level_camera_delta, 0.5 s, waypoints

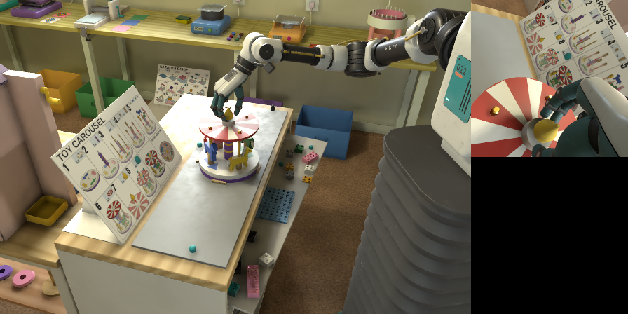R -19 645 1141, 0 100 1, -87 1 -49, 34, tips 15 22 124, 24 71 126, 6 71 125, -10 40 66, -21 39 60. Base. Camera 1652, 0 58 81, 100 0 0

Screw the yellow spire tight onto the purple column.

R498500499499406500501t500500500i500500500m500499500r500500499l500500500 B500500500
